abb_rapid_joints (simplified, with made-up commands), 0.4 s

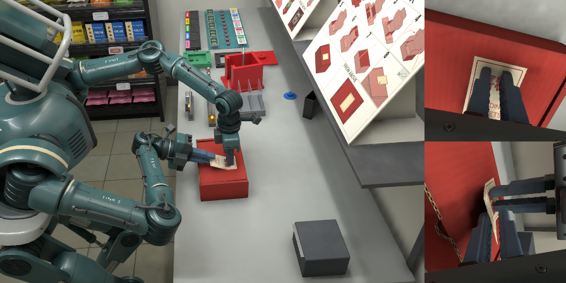R joints 66 16 -91 116 -4 -105 2, 487 -12 95, 93 -9 -35, 34 -4 94, 10. L joints 102 0 -111 57 112 -79 49, 547 -14 82, 0 0 -100, -7 -100 0, 12. Torso joints 308. Base. Camera 381 -921 889, 10 78 -62, 99 -15 -4
T_ROB_R: MoveAbsJ [65.6,15.5,-91.0,115.9,-4.4,-105.4,2.4], v10, fine, tool0;
T_ROB_R: g_MoveTo 10.2;
T_ROB_L: MoveAbsJ [101.8,0.1,-111.3,57.5,111.7,-79.1,49.1], v10, fine, tool0;
T_ROB_L: g_MoveTo 12.0;
Set_torso [307.7];
Set_base [0.0,0.0,0.0];

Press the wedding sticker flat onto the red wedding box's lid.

T_ROB_R: MoveAbsJ [65.5,15.4,-91.0,116.4,-4.5,-106.0,2.4], v10, fine, tool0;
T_ROB_R: g_MoveTo 12.6;
T_ROB_L: MoveAbsJ [101.2,-0.1,-111.5,57.1,111.7,-79.1,48.8], v10, fine, tool0;
T_ROB_L: g_MoveTo 12.1;
Set_base [0.1,0.2,0.0];
